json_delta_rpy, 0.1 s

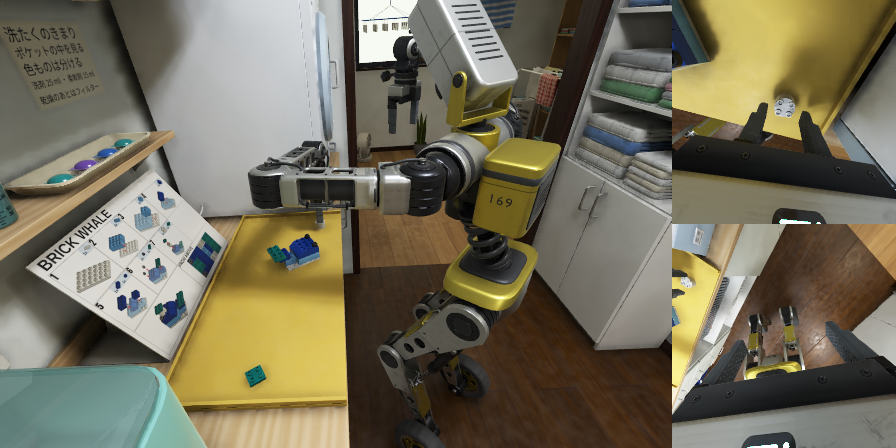R 311 -142 290, 0 0 -100, 0 -100 0, 110. L 432 139 56, 0 0 -100, 73 -68 -1, 45. Base. Camera -214 734 571, 59 -61 -53, -74 -67 -6

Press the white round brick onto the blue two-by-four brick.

{"left": {"position": {"x": 0.1, "y": 1.0, "z": -6.0}}}
